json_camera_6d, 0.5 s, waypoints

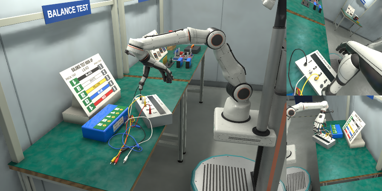R 64 -64 1469, 3 91 41, 80 -27 54, 136, tips 21 -30 166, 30 163 167, 6 163 169, -18 164 164, -40 161 136. Base. Camera 756, -5 -91 -42
{"arm": {"position": [0.064, -0.064, 1.469], "rotation": [-0.604, -0.314, 0.733, 0.797, -0.271, 0.540], "gripper": 0.136, "thumb": [0.021, -0.030, 0.166], "index": [0.030, 0.163, 0.167], "middle": [0.006, 0.163, 0.169], "ring": [-0.018, 0.164, 0.164], "little": [-0.040, 0.161, 0.136]}, "base": [0.000, 0.000, 0.000]}

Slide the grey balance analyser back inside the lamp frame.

{"arm": {"position": [0.090, -0.041, 1.422], "rotation": [-0.560, -0.399, 0.726, 0.828, -0.254, 0.499], "gripper": 0.136, "thumb": [0.021, -0.025, 0.169], "index": [0.030, 0.156, 0.173], "middle": [0.006, 0.156, 0.174], "ring": [-0.018, 0.154, 0.171], "little": [-0.040, 0.155, 0.141]}, "base": [0.000, 0.000, 0.000]}
